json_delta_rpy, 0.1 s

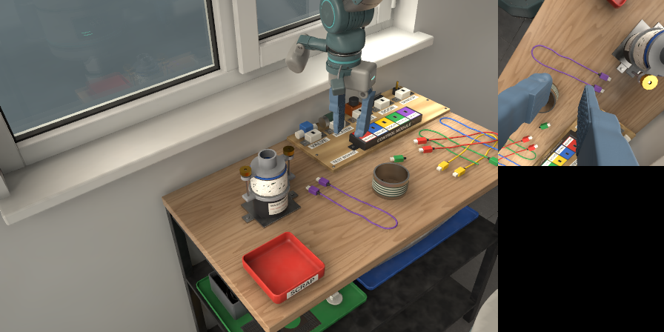R 611 -149 231, -2 0 -100, 94 34 -1, 35. Camera 25 460 783, 67 -42 -61, -58 -81 -8

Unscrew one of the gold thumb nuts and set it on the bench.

{"arm": {"position": {"x": 23.7, "y": 12.6, "z": -2.9}, "rotation": {"roll": 0.3, "pitch": 0.1, "yaw": -8.6}}}
